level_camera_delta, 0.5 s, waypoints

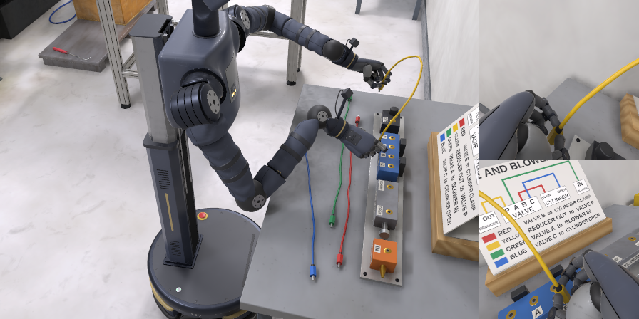R 422 965 1107, 70 61 37, 50 -5 -87, 3, tips 18 34 106, 18 59 108, 6 45 62, -10 44 56, -22 42 50. L 498 955 1408, 43 60 -67, -86 6 -50, 3, tips 17 -34 106, 18 -59 107, 6 -45 63, -10 -43 55, -22 -42 51. Base. Camera 1057, -1 68 74, 100 1 0

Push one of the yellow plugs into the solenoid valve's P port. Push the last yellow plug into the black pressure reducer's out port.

R528498566500517502497t500508496i502490494m500500501r500500500l500500500 L495499454500481503497t501494497i501507496m500500500r500500500l501500500 B500500500
